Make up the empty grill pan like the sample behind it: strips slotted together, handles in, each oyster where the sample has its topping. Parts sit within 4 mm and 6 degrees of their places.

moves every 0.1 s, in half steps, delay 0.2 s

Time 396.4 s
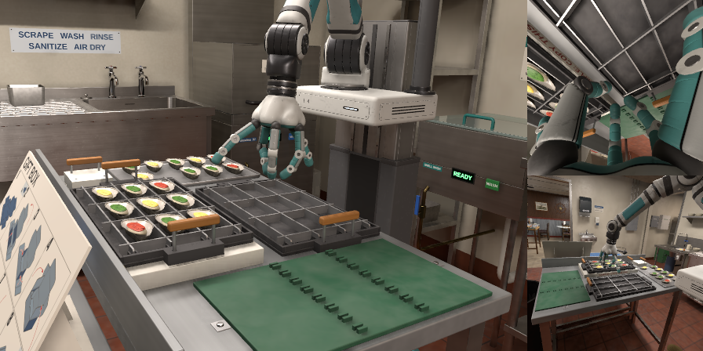C515 R503562497493599488547493412029t500478647i611464629m514518647r487518647l389464630e541440579

R380498577
R381498578503500501500
R381498578
R380498577502500503500
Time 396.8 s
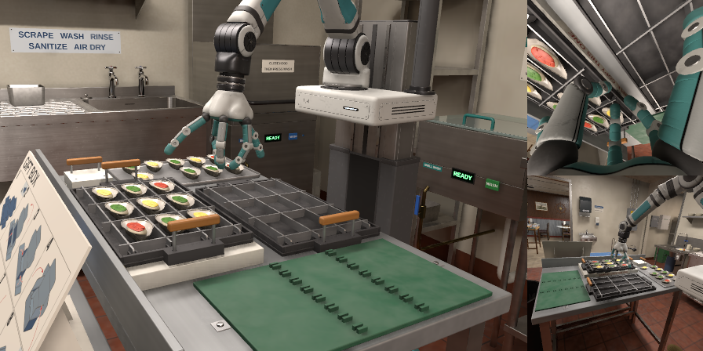C515 R477562513492599489548494413029t500478647i611464629m514518647r487518647l389464630e531439587

R380498577502500503500
R380496577
R381498578504500502500
R381498578
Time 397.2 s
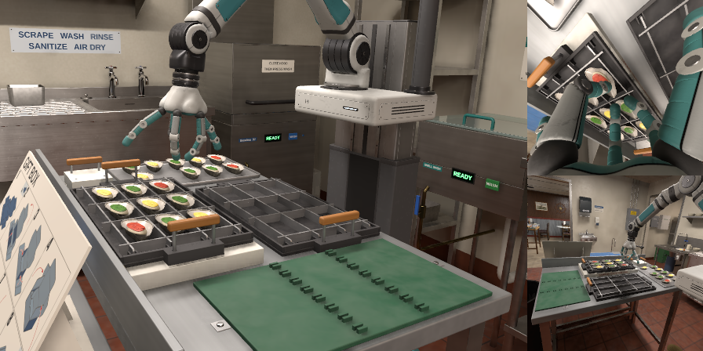C515 R451562530492599490549496413029t500478647i611464629m514518647r487518647l389464630e520441593

R380500577
R380502577501500502500
R381508578502498503500
R383514577
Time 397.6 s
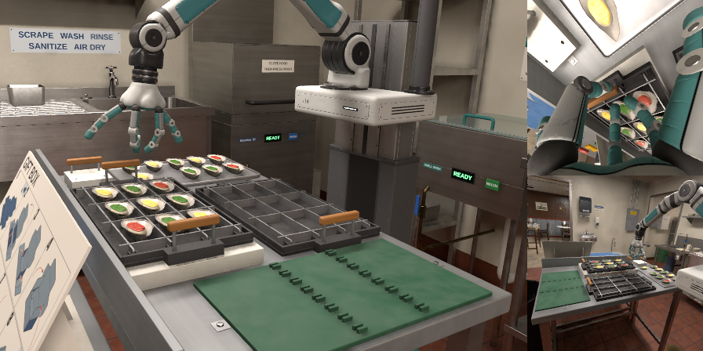C515 R425562547491599492549497413029t500478647i611464629m514518647r487518647l389464630e507448598

R384522574
R391528570501500502500
R410528560
R432522547502500503500
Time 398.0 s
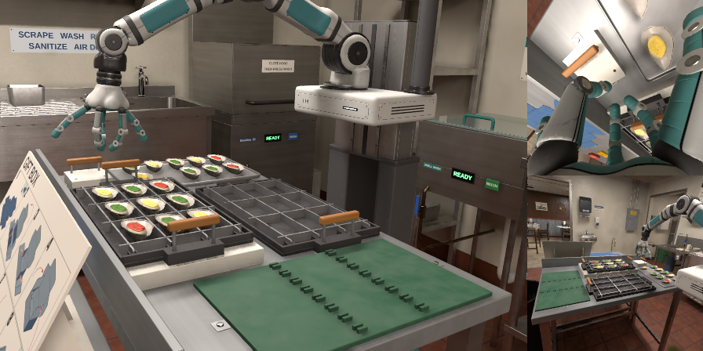C515 R399566564491599493550498413029t500478647i611464629m514518647r487518647l389464630e493461604

R459512528
R481504512
R495500503
hold
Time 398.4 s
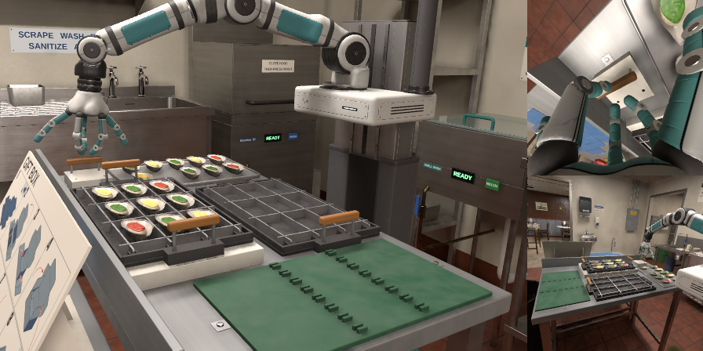C515 R386570572490599494550500413029t500478647i611464629m514518647r487518647l389464630e485476608

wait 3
R503498501
R504498500
hold
hold
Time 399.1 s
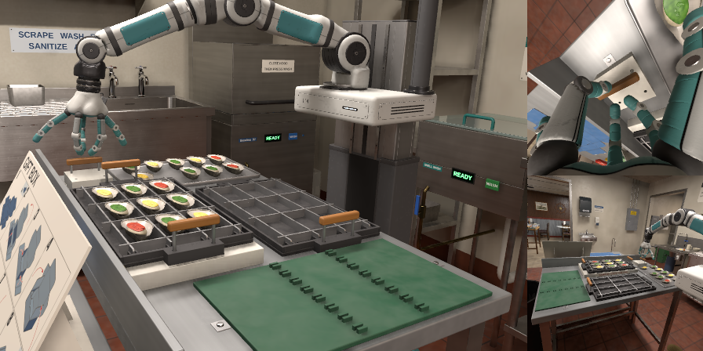C515 R385571572489599494550500413029t500478647i611464629m514518647r487518647l389464630e484477608

hold
R503504501
R503510501500502500500
R503522501
R503530501
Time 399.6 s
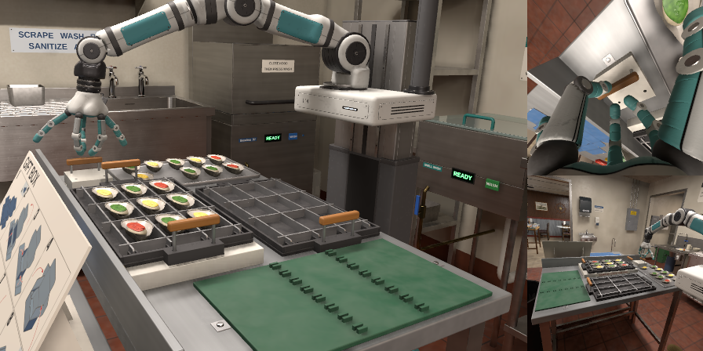C515 R386571572489599494550500413029t500478647i611464629m514518647r487518647l389464630e484477608

R503528501
R501516502
R501504502
hold
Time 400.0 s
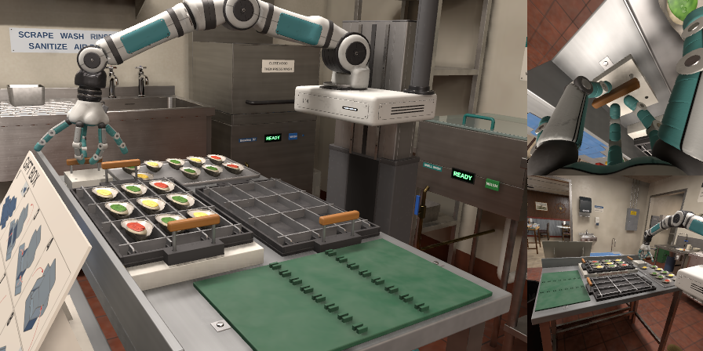C515 R386577572490599494549500413029t500478647i611464629m514518647r487518647l389464630e483480607

hold
Rt500504500m498498500r502497500
hold
Rt500504500m498498500
Rt500505500m498497500r502497500
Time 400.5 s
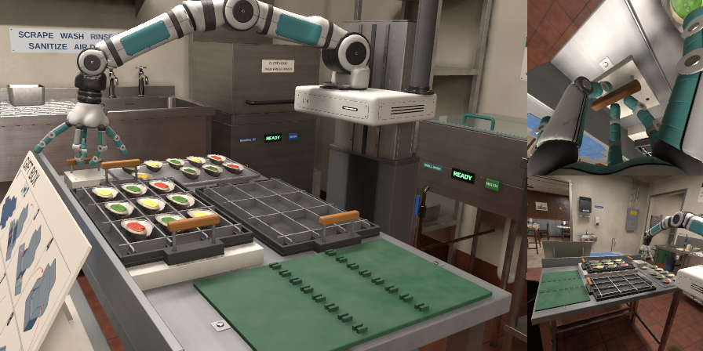C515 R386578572489599494549500413027t500479647i611464629m513517647r487517647l389464630e483480607

hold
Rm498497500r502497500
hold
Rt500502499m498497500r502497500
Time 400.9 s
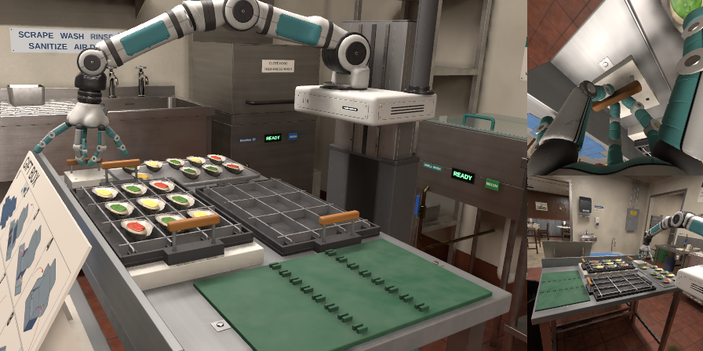C515 R386578572489599494549500413019t500485647i611464629m511515647r489514647l389464630e483480607

Rt500503499
Rt500504498m498497500
Rr502497500
Rt500504498
Rm498497500
R503490501r501497500
R503480501r501496499
R501460502
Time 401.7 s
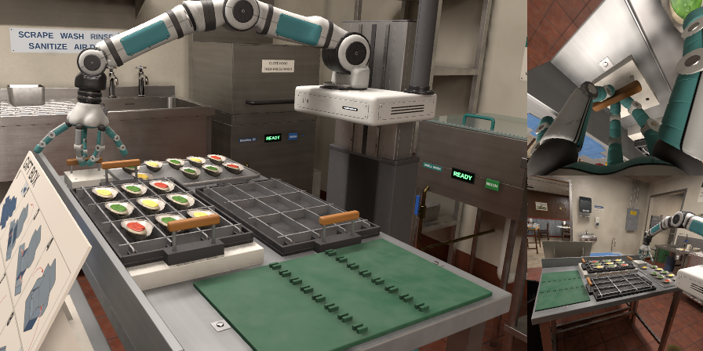C515 R386578572489599494549500413014t500486647i611464629m509513648r492513649l389464630e483480607

R503444501
R510448501
R523464502
R548480501499500498500
